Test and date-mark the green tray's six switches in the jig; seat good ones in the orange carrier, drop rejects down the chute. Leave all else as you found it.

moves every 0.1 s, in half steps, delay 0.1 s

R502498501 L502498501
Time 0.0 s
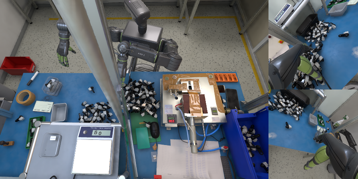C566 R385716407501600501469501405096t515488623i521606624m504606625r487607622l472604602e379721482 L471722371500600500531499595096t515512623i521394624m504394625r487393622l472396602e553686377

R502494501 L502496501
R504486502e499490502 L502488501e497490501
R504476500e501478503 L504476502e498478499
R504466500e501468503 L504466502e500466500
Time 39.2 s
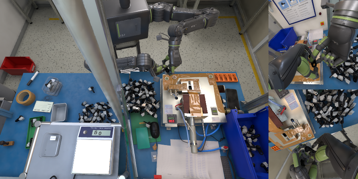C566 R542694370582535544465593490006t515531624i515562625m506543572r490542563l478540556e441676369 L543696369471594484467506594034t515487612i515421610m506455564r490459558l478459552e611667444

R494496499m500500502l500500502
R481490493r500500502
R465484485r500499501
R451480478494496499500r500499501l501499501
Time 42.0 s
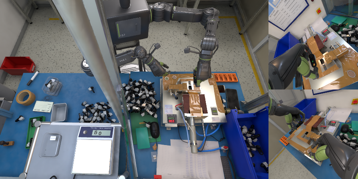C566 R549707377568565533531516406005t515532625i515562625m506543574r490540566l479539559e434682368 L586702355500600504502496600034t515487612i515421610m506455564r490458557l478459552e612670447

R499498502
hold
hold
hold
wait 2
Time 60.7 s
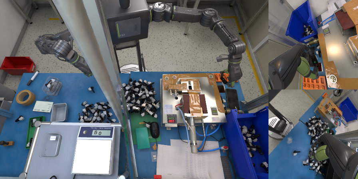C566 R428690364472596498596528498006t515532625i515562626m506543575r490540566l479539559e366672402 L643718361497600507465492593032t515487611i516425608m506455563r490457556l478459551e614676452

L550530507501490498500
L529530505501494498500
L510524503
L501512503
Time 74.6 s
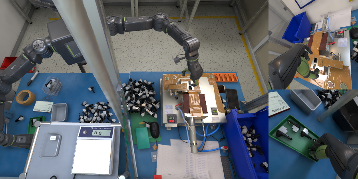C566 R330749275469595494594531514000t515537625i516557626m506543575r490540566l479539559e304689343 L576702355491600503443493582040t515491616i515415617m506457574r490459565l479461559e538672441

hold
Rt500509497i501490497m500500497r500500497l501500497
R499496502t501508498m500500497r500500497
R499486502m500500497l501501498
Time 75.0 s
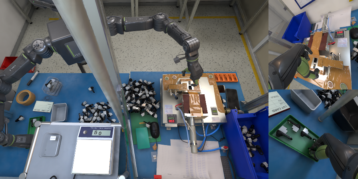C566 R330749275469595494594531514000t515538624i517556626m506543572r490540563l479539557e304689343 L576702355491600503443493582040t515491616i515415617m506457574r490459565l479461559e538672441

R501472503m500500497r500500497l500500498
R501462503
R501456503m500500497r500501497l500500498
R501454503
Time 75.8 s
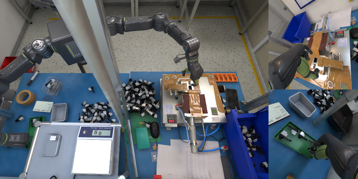C566 R331736275469595494594531514000t515538625i516555626m507544566r490541558l479540553e303685343 L576702355491600503443493582040t515491616i515415617m506457574r490459565l479461559e538672441

R499494502
hold
hold
hold
R506482514498496499500
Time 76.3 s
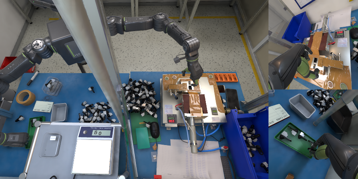C566 R331734275469595494594531514000t515538625i516555626m507544565r490542558l478541553e303685343 L576702355491600503443493582040t515491616i515415617m506457574r490459565l479461559e538672441

R516462530498494499500
R524442543497494496500
R529432550496492494500
R533424556496490494500e479478521
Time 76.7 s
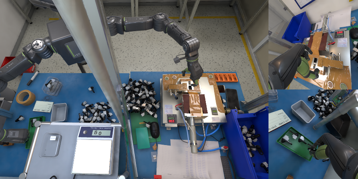C566 R335725282471595491594530518000t515538625i516555626m507544565r490542558l478541553e299682347 L576702355491600503443493582040t515491616i515415617m506457574r490459565l479461559e538672441

R535422557498488495500
R535422557498488495500
R535424557498490495500
R533422556498490495500
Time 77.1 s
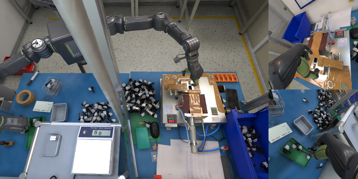C566 R342711292476596487593527524000t515538625i516555626m507544565r490542558l478541553e296679350 L576702355491600503443493582040t515491616i515415617m506457574r490459565l479461559e538671441

R535422557498490495500
R539426557498492495500
R544430557497492492500
R552454548500498491500t503509497r500501499l500501499
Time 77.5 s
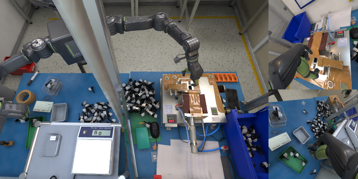C566 R351694304480597483592524530000t515538625i516555626m507544565r490542558l478541553e296676350 L576702355491600503443493582040t515491616i515415617m506457574r490459565l479461559e538671441

R563484535503506488500e512492490
R574516518510512485500
R578534509512516479500
R583532512515516474500
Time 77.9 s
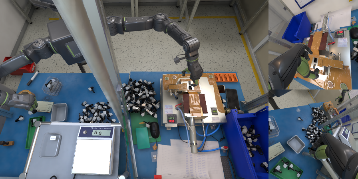C566 R365690311488598486595516528000t516538624i516555626m507544565r490542557l478542552e298675348 L576702355491600503443492582040t515491616i515415617m506457574r490459565l479461559e538672441

R585520521514512471500
R585508526512508470500t501508498
R580502528511506472500
R566498525510504476500
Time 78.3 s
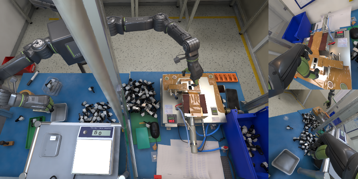C566 R385695315507600496598494519000t516538624i516555626m507544565r490543557l478542552e300678346 L576702355491600503443493582040t515491616i515415617m506457574r490459565l479461559e538672441

R552498521508504479500
R540498515507504486500e504500491
R528498511505502489500
R513496506
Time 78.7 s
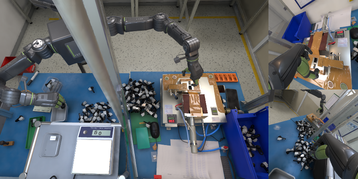C566 R398695320521598502597479515000t516538625i516555626m507544565r490543557l478542552e302679344 L576702355491600503443493582040t515491616i515415617m506457574r490459565l479461559e538672441

hold
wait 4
R497500501
hold
hold
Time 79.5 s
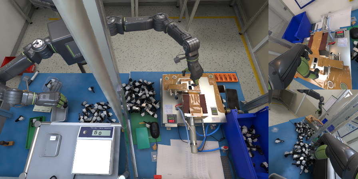C566 R400695320523597503596477515000t516538625i516555626m507544565r490543557l478542552e302679343 L576702355491600503443493582040t515491616i515415617m506457574r490459565l479461559e538672441

R496498503
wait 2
R497498501 B498507498
B494518495
B490531492
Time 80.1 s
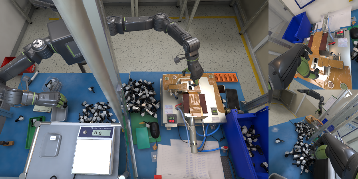C566 R400695321524597503596476514000t516538625i516555626m507544565r490543557l478542552e303679344 L576702355491600503444493582040t515491616i515415617m506457574r490459565l479461559e538672442

B488541490
B485549488
B484553486
B484553486
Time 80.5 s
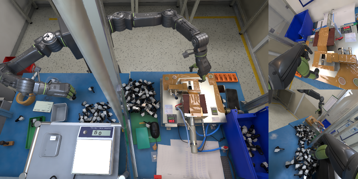C566 R412695334523597502597477511000t516538625i516555626m507544565r490543557l478542552e314679358 L590702363491600503446493584040t515491616i515415617m506457574r490459565l479461559e552672449

B486549487
B488541489
B491531492
B494519495
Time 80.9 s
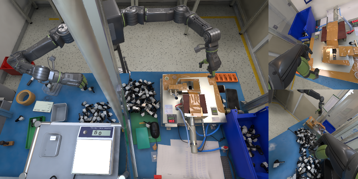C566 R427694349523597501597477508000t516538625i516555626m507544565r490543557l478542552e330680379 L605703369491600503450492586040t515491616i515415617m506457574r490459565l479461559e573672458

B497508498
B499509497
B499519494
B498532490
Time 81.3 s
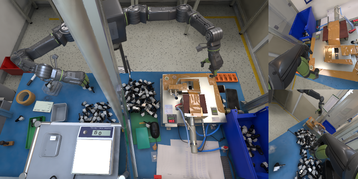C566 R427695349524597501597476506000t516538625i516555626m507544565r490543557l478542552e332680381 L605701369492600504451493587040t515491616i515415617m506457574r490459565l479461559e575672459

B497543487
B496549485
B496551485
B497547486
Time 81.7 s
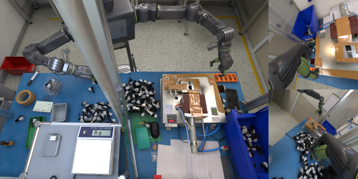C566 R443694358523597500597477503000t516538625i516555626m507544565r490543557l478542552e346679391 L622703371491600504454493588040t515491616i515415617m506457574r490459565l479461559e591672460

B497540487
B498530490
B499517494
hold
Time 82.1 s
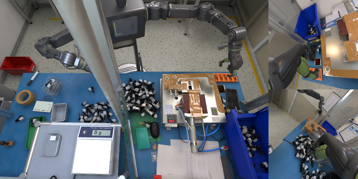C566 R454695364523597499597477499000t516538625i516555626m507544565r490543557l478542552e360680402 L633702370491600504457492590040t515491616i515415617m506457574r490459565l479461559e608672461

hold
hold
hold
Rt500508498i502490497
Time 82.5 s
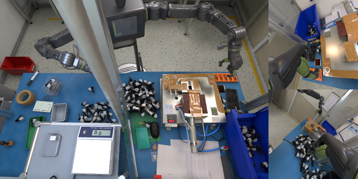C566 R452695364524597499597476499000t516538625i516555626m507544565r490543557l478542552e361680403 L631702369492600504458493590040t515491616i515415617m506457574r490459565l479461559e609672461

hold
hold
hold
hold
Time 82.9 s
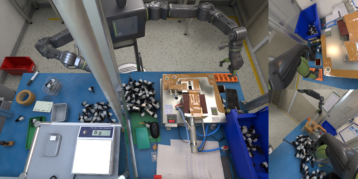C566 R454695364523597499597477499000t515538625i517555626m507544564r490543557l478542552e361679403 L633702370491600504457493590040t515491616i515415617m506457574r490459565l479461559e609672461

R520496505500500496500 L474486503498502504500
R548494512501500489500 L451476505496506509500
R572492517501500485500 L435470506494510513500
R587490518500500482500 L423468507492510516500
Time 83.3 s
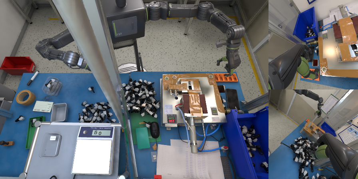C566 R463694366530595500595470499000t515538625i517555626m507544564r490543557l478542552e364680399 L624698370486599502461493592040t515491616i515415617m506457574r490459565l479461559e609672463

R598490519499500479500 L412466508491510518500
R600490519499500479500e549504455 L407466508493512519500
R597490520499500479500e550502457 L405468507492514521500
R599488521500500478500e554506457 L403468506490512520500
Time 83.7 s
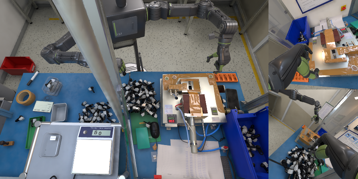C566 R486692369543590499590457499000t515538625i517555626m507544564r490543557l478542552e374682389 L604691372472596498471494595040t515491616i515415617m506457574r490459565l479461559e610672467

R600488519500500478500e559506457 L403472508490512520500
R600490519500500478500t502508497 L401474507492514521500e500496509
R598490519500500478500 L401478507492514521500
R598488519500500478500 L401480507490512520500
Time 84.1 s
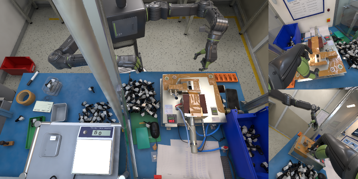C566 R506690373555583500583445499000t515538625i517555626m507544564r490543557l478542552e384682382 L585687373460591495479496598040t515491616i515415617m506457574r490459565l479461559e610672468

R598492519501502480500 L399488506492512521500
R591490518501502480500 L402488506492514521500
R577490515500500482500 L403488506490514520500
R563492513498500486500 L408492506491512518500
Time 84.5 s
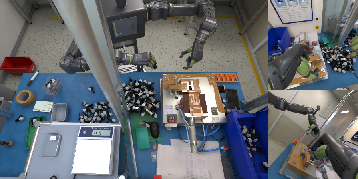C566 R528688376567575500575433499000t516538625i517555626m507544564r490543557l478542552e401684374 L563684374446584495489500599040t515491616i515415617m506457574r490459565l479461559e610673468

R545494508499502488500 L420494505492510516500
R529496505500502491500 L435498506494508513500
R512496503 L453498506496506509500
R501496503 L465498503497504507500
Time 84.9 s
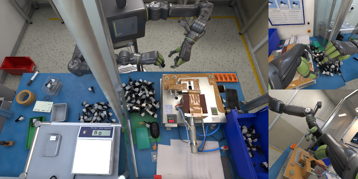C566 R537687378572570499570428499000t516538625i517555626m507544564r490543557l478542552e412689372 L547683375437577495496504600040t515491616i515415617m506457574r490459565l479461559e610674466

L481498502
hold
L497498501
hold
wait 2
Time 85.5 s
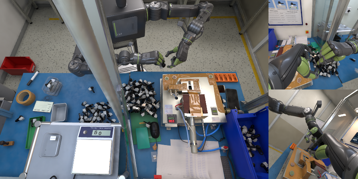C566 R537687378572570499570428499000t516538625i517555626m507544564r490543557l478542552e412689372 L544683375435576494497505600040t515491616i515415617m506457574r490459565l479461559e610674466

hold
L496498503
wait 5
L485508499497498501500
L474518498
L471522499498498499500
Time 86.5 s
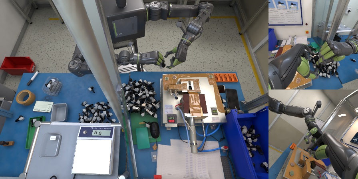C566 R537687378572570499570428499000t516538625i517555626m507544564r490543557l478542552e412689372 L542685375435575493496506600040t515491616i515415617m506457574r490459565l479461559e610674466

L473520500498498499500e500498496
L478516500e501498498
L484512501e501500498
L490506502
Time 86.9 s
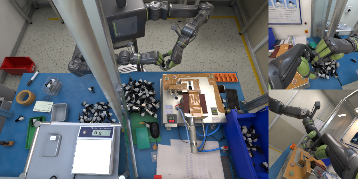C566 R537687378572570499570428499000t516538625i517555626m507544564r490543557l478542552e412689372 L537689375435575492495507600040t515491616i515415617m506457574r490459565l479461559e610674465

hold
hold
Lt500497496i500505493
Lt500495493
Lt501495493i501504493
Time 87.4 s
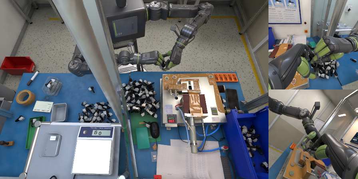C566 R537687378572570499570428499000t516538625i517555626m507544564r490543557l478542552e412689372 L537690375435575492495507600035t515489613i515420612m506457574r490459565l479461559e610674464

Lt501498497i501504496
Lt500499501i500501500
Lt500497502i500504501m500500498r500500498l500500499
Lt500495501m500500497r500500497l500500497
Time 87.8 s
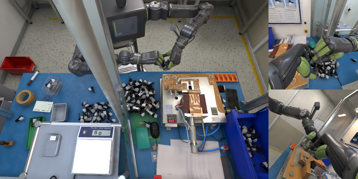C566 R537687378572570499570428499000t516538624i517555626m507544564r490543557l478542552e412689372 L537690375435575492495507600034t515488611i516421610m506457574r490459565l479461559e610674464

Lt500495499i500504499m500500497
Lm500500497r500500497
Lm500500497r500500497l501499498
Lm500500497l501499498
Rt501505499i501492498 Lm500500497r500500497l500499498
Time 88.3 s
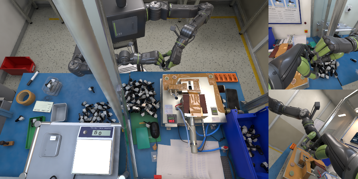C566 R537687378572570499570428499000t516538624i517555626m507544564r490543557l478542552e412689372 L537690375435575492495507600033t515487611i515421610m506457569r490459560l479460555e610674464

Rt500502499i500497499
Rt500499500i500501500 Lm500500497r499499498l500500498
Rt500496500i500503500
Rt500494500i500504499
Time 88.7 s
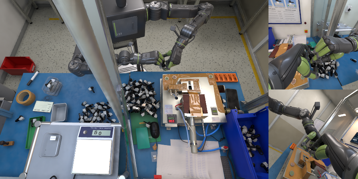C566 R537687378572570499570428499000t516537624i516558627m507544564r490543557l478542552e412689372 L537690375435575492495507600033t515487611i515421610m506456565r490459558l479459553e610674464

Ri499506499m500498503r500500503l500500502
Rt499497500i499504498m500498504r500500504l501498505 Lm500499499r500499499l500499499
Rm500500507r500499503l500499504
Ri499499499m500501506r500497504
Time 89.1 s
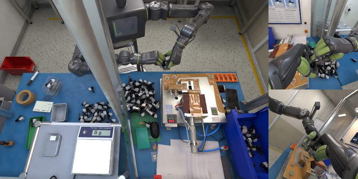C566 R537687378572570499570428499005t516533624i516564625m507543569r490542561l478540556e412689372 L537690375435575492495507600029t515483611i516424609m506456564r490458557l478459552e610674464

Rt499502500i499500500m500501506r500498506l500499504 Lt500499499
R496496503t500506498i501496499m500500502r500499503l501499502 Li500501499
R485486504t500505499m500500498r500501499l501499500
R470472501r500500497l501500497
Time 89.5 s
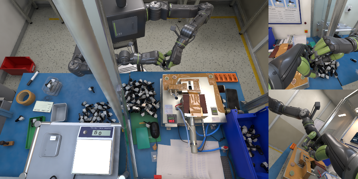C566 R537687378572570499570428499003t516535624i515563625m507543573r490540565l479539558e412689372 L537690375435575492495507600028t515483610i516424609m506456564r490458557l478459552e610674464

R459462502502502501500i500498500m500500497r500500497 Lt501497497i501503498
R456462503508504502500t499500500m500500497r499501498l500501498 L499500502
R477486502518510504500t500499500 L513504495501500494500t501498497
R496504503520512505500t499495501i499501501m499500502r500500502l500500502 L522508491501500489500t501497499i500504501m500501510r500502509l501502508
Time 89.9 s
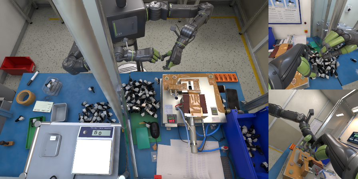C566 R529680378571570500570429494000t515537623i516561625m507544569r490541561l479540555e406685373 L537690375435576492495507600024t516480607i517427607m506456564r490458557l478459552e610674464

R504508502t500495501m499501504 L514504494i500504501
Rr500500502 Lt500497500i500504501
Rm500500502r500500502l500500502 Lt501496500i501505500
Rm500500502r500500502 Li501505500
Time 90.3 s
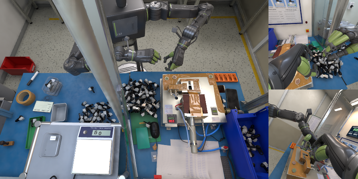C566 R530682378570572502571431486005t515533624i515562626m506544572r490541563l479540557e406687373 L541691373438578492496506600018t517477607i517431608m506457574r490460566l479461560e610674464

Rr500500502 Lt501497500i501505500
R497498501m500500501l500500501 L497498501t500497500i500505500
Rr500500501 Lt500497500i500505500
Lt500497500i500505500
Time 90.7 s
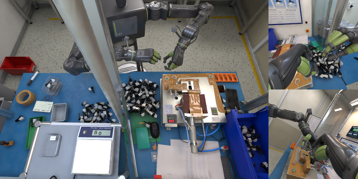C566 R530682378570572502571431486005t515532624i515562626m506544574r490541565l478540559e406687373 L540691373438578492496507600011t517473607i518437608m506457574r490460566l479461560e610674464

Lt500497500i501505500
Lt500496500i501505500
Lt500496500i501505500
Lt500496500i500505500
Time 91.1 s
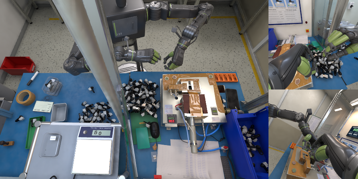C566 R530682378570572502571431486005t515532624i515562626m506544574r490540566l478540559e406687373 L540691373438578492496507600003t517468607i519444608m506457574r490460566l479461560e610674464

Lt500496500i500505500
Lt500496500
Lt500496499
R488490503 Lt500510499i498484499
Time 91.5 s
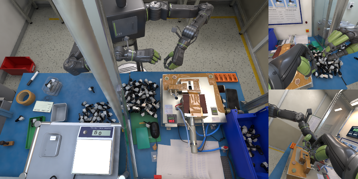C566 R530682378570572502571431486005t515532624i515562626m506544574r490540566l478540559e406687373 L540691373438578492496507600000t517464607i519448608m506457574r490460566l479461560e610674464

R470474501502502501500 Lt498521503i496473502
R448468497505506504500 L496498500498504499500t496526510i497472508
R430478493509514509500 L494500499495512496500t497517508
R424492487514522511500 L493500497493520492500t498509505i499491506
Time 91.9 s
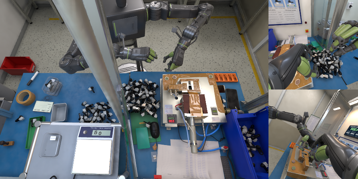C566 R520677377567574501572434480005t515532624i515562626m506544574r490540566l478540559e398683375 L540692373439579494500508600034t514487614i516419615m506457574r490460566l479461560e610675463

R427506485517526515500 L490502493492526489500t500504502
R433514483517526515500 L490504493490530488500
R435518484519526516500 L490504493490534488500
R434518486519526516500e452482526 L490504493488534488500
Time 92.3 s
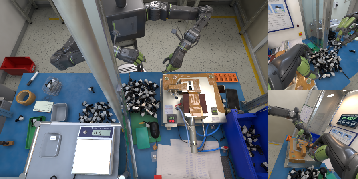C566 R506679373560580499573445460005t515532624i515562626m506544574r490540566l478540559e389681379 L539693372444583500520514597040t514491616i515415617m506457574r490460566l479461560e609675460

R434516486517526515500 L490504493488534488500
R433518483518526518500 L490502493488534488500
R435518484518526518500 L487504494488534488500
R435516484519526516500 L490504493488532488500
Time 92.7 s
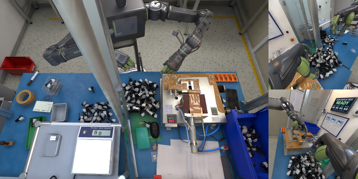C566 R491684369550587500568460439005t515532624i515562626m506544574r490540566l478540559e379678385 L537694370452588506545519587040t515491617i515415617m506457574r490460566l479461560e607677453

R435516484519526516500 L490504493490532488500
R435518484516526517500 L489506495490534488500
R435518484516526517500 L489506495488534488500
R437518483519526516500 L489506495488534488500
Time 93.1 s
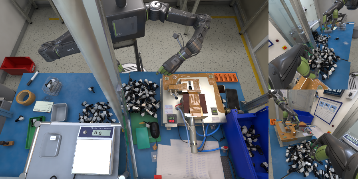C566 R477688366540592503558478421005t515532624i515562626m506544574r490540566l478540559e372676391 L536696368462592510568520571040t515491617i515415617m506457574r490460566l479461560e604678445

R439516484517526515500 L490508493488534488500
R444514486515522514500 L492508494488534488500
R452512488512518512500e486490515 L491510496490532488500e480490468
R464510491511514510500 L489510495490532488500e479492465
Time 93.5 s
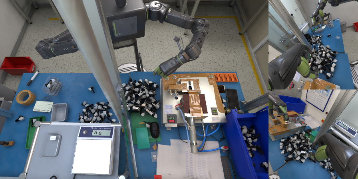C566 R463692362531595509544494410005t515532624i515562626m506544574r490540566l478540559e367675396 L534698367473596510585519549040t515491617i515415617m506457574r490460566l479461560e600679437

R474504494508512506500 L491512496488534488500e480500468
R486502497505506504500 L490514497488534488500
L491514496488534488500
R499500502 L491518496488534488500
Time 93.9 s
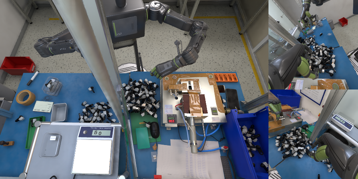C566 R458693361528595512538500407005t515532624i515562626m506544574r490540566l478540559e365674398 L532701365484598507596514524040t515491617i515415617m506457574r490460566l479461560e596678430

L491516496488532488500
L490518497490532488500
L490518497490534488500
L493520497488534488500
